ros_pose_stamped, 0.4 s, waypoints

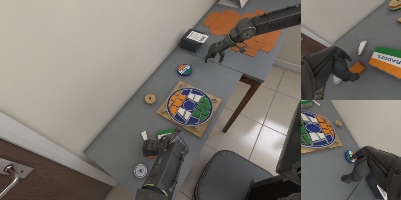R 463 -328 115, 0 0 -100, 88 48 0, 37, tips 12 5 105, 13 73 105, 5 37 62, -8 34 55, -18 33 50. L 476 206 36, 0 0 -100, -95 -30 0, 27, tips 13 -11 104, 13 -67 105, 5 -36 62, -8 -33 56, -18 -33 50. Base. Camera 301 350 757, 39 -40 -83, -81 -58 -9
right_pose: {position: {x: 0.4631, y: -0.3284, z: 0.1154}, orientation: {x: -0.510, y: -0.860, z: -0.001, w: 0.000}}
right_gripper: {position: 0.0371}
right_thumb: {thumb_x: 0.0124, thumb_y: 0.0052, thumb_z: 0.1047}
right_index: {index_x: 0.0128, index_y: 0.0727, index_z: 0.1055}
right_middle: {middle_x: 0.0053, middle_y: 0.0370, middle_z: 0.0619}
right_ring: {ring_x: -0.0080, ring_y: 0.0336, ring_z: 0.0552}
right_little: {little_x: -0.0182, little_y: 0.0328, little_z: 0.0495}
left_pose: {position: {x: 0.4757, y: 0.2060, z: 0.0356}, orientation: {x: 0.806, y: -0.592, z: -0.001, w: 0.000}}
left_gripper: {position: 0.0275}
left_thumb: {thumb_x: 0.0127, thumb_y: -0.0114, thumb_z: 0.1044}
left_index: {index_x: 0.0128, index_y: -0.0665, index_z: 0.1048}
left_middle: {middle_x: 0.0053, middle_y: -0.0363, middle_z: 0.0621}
left_ring: {ring_x: -0.0080, ring_y: -0.0334, ring_z: 0.0559}
left_little: {little_x: -0.0176, little_y: -0.0327, little_z: 0.0502}
base: {forward: 0.0000, left: 0.0000, turn_left: 0.000}

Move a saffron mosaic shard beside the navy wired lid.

right_pose: {position: {x: 0.4633, y: -0.3283, z: 0.1153}, orientation: {x: -0.510, y: -0.860, z: -0.001, w: 0.000}}
right_gripper: {position: 0.0369}
right_thumb: {thumb_x: 0.0125, thumb_y: 0.0052, thumb_z: 0.1047}
right_index: {index_x: 0.0128, index_y: 0.0732, index_z: 0.1055}
right_middle: {middle_x: 0.0052, middle_y: 0.0369, middle_z: 0.0614}
right_ring: {ring_x: -0.0080, ring_y: 0.0336, ring_z: 0.0546}
right_little: {little_x: -0.0181, little_y: 0.0328, little_z: 0.0496}
left_pose: {position: {x: 0.4757, y: 0.2076, z: 0.0119}, orientation: {x: 0.806, y: -0.592, z: 0.000, w: -0.001}}
left_gripper: {position: 0.0206}
left_thumb: {thumb_x: 0.0127, thumb_y: -0.0166, thumb_z: 0.1044}
left_index: {index_x: 0.0128, index_y: -0.0624, index_z: 0.1048}
left_middle: {middle_x: 0.0054, middle_y: -0.0364, middle_z: 0.0615}
left_ring: {ring_x: -0.0081, ring_y: -0.0333, ring_z: 0.0559}
left_little: {little_x: -0.0183, little_y: -0.0328, little_z: 0.0494}
base: {forward: -0.0001, left: 0.0000, turn_left: 0.000}
